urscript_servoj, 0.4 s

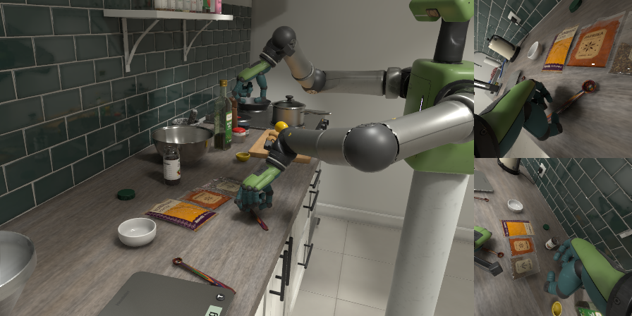R joints 85 18 -59 90 57 -93 42, 599 0 274, 0 0 -100, 94 35 0, 14, tips 17 26 106, 17 67 108, 6 44 74, -10 40 66, -21 39 60. L joints 84 41 -102 106 44 -90 98, 553 220 19, -7 15 -99, -87 -49 -1, 14, tips 17 -27 107, 17 -67 108, 6 -44 74, -10 -40 66, -22 -39 59. Camera 493 1142 515, 11 -93 -34, -99 -13 2
servoj([1.4760, 0.3070, -1.0274, 1.5765, 0.9968, -1.6220, 0.7248]) # right
rq_move(217) # right
set_thumb([0.017, 0.026, 0.106]) # right
set_index([0.017, 0.067, 0.108]) # right
set_middle([0.006, 0.044, 0.074]) # right
set_ring([-0.010, 0.040, 0.066]) # right
set_little([-0.021, 0.039, 0.060]) # right
servoj([1.4596, 0.7139, -1.7783, 1.8553, 0.7720, -1.5769, 1.7110]) # left
rq_move(218) # left
set_thumb([0.017, -0.027, 0.107]) # left
set_index([0.017, -0.067, 0.108]) # left
set_middle([0.006, -0.044, 0.074]) # left
set_ring([-0.010, -0.040, 0.066]) # left
set_little([-0.022, -0.039, 0.059]) # left

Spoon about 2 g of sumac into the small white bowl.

servoj([1.4748, 0.3057, -1.0288, 1.5769, 0.9948, -1.6212, 0.7264]) # right
set_thumb([0.017, 0.026, 0.107]) # right
set_middle([0.006, 0.044, 0.075]) # right
servoj([1.5758, 0.9303, -1.7802, 2.0770, 0.6600, -1.6021, 1.6674]) # left
rq_move(217) # left
set_thumb([0.017, -0.026, 0.107]) # left
set_index([0.017, -0.068, 0.108]) # left
set_middle([0.006, -0.044, 0.075]) # left
set_little([-0.021, -0.039, 0.059]) # left
